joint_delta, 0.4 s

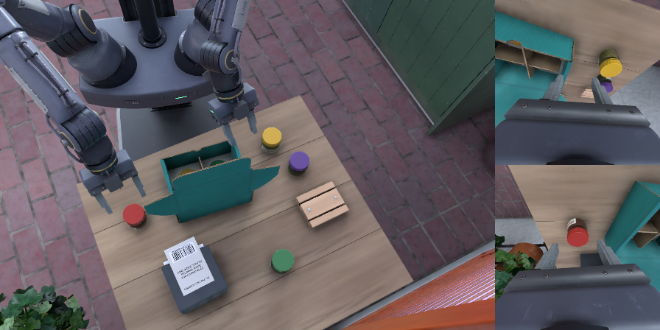R joints -6 28 13 100 -37 39 19, 532 -104 103, 38 14 -91, -34 94 0, 75. L joints -53 9 -37 125 -49 42 71, 414 201 118, 42 18 -89, -38 92 0, 55. Torso joints 416. Base. Camera 901 82 1073, -39 11 -92, 19 98 4

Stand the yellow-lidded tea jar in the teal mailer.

L541419459538466531510520 B500500500
